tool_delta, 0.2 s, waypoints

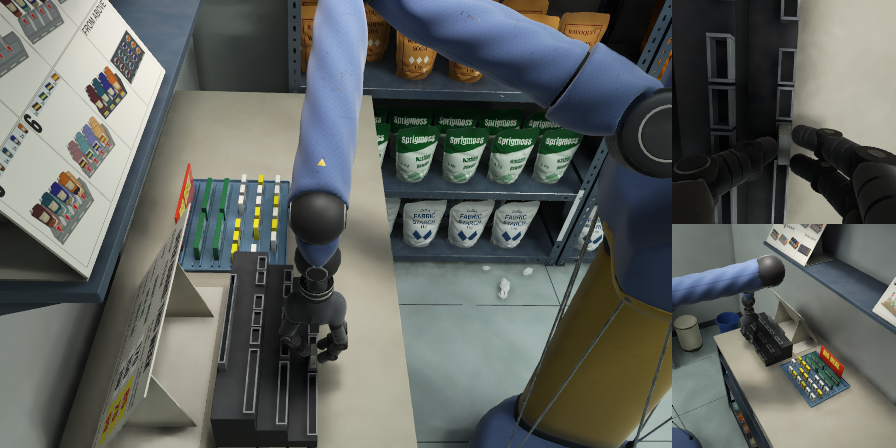R 1 955 628, -1 100 0, 100 1 2, 11, tips 0 -17 176, 15 16 178, -15 17 178. Base. Camera 1037, 3 70 71, 100 -5 0

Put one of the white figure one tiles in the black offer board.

R500500500500500500508t500495500i500505500m500505500 B500500500
